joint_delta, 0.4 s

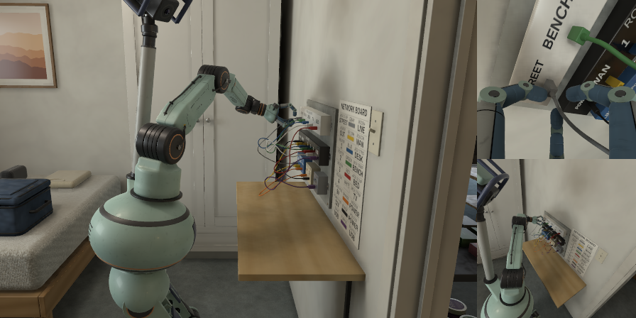R joints -49 48 64 -89 65 -65, 639 405 1140, 91 -30 -28, -25 14 -96, 28, tips 0 -22 132, 19 11 133, -19 12 133. Torso joints 285. Base. Camera -119 -1138 1344, 29 93 -23, 96 -30 1

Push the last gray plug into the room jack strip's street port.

R444428559542543488499t500500500i500500499m500500500 B500500500
